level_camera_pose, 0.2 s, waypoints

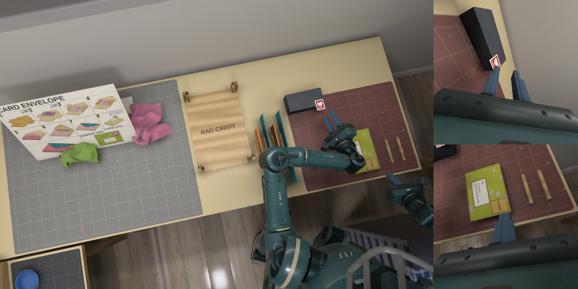R 659 1200 76, -11 75 66, 99 0 17, 0. L 439 1185 305, -22 36 91, 40 -81 42, 24. Base. Camera 2092, 0 99 16, 100 0 0
R665800269489575566599500517000 L610796326478536591540419542024 B500500500

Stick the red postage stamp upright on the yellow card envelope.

R665800269489575566599500517001 L609799328479534592527412539024
